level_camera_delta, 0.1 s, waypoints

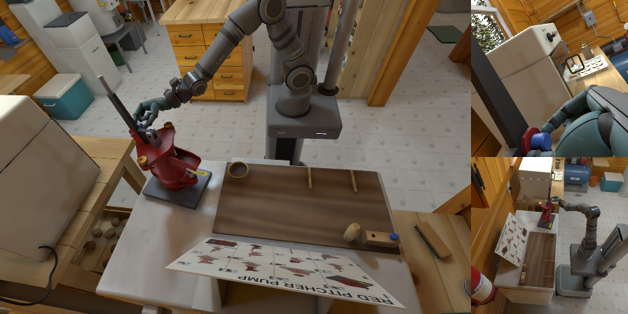R -329 440 502, -32 27 -91, -94 0 33, 12, tips 13 22 104, 13 56 105, 5 37 53. Base. Camera 722, -7 78 63, 100 9 0

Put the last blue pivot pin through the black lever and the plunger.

R500500501500500500506t500496500i500505500m500499503 B500500500
